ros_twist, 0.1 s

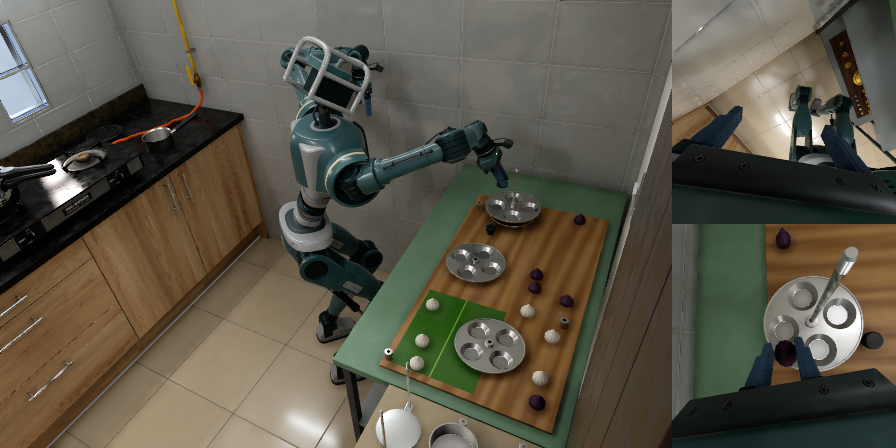R 580 -205 120, 40 -31 -86, -61 -79 0, 29. L 251 299 267, 0 0 -100, 0 -100 0, 110. Base. Camera -265 -1489 1143, 15 78 -61, 95 -27 -12

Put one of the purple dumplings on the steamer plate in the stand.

right_twist: {linear: {x: 0.038, y: -0.029, z: -0.006}, angular: {x: 0.00, y: 0.00, z: 0.00}}
right_gripper: {position: 0.028}
left_twist: {linear: {x: 0.000, y: 0.000, z: 0.000}, angular: {x: 0.00, y: 0.00, z: 0.00}}
left_gripper: {position: 0.110}
cmd_vel: {linear: {x: 0.000, y: 0.000}, angular: {z: 0.00}}
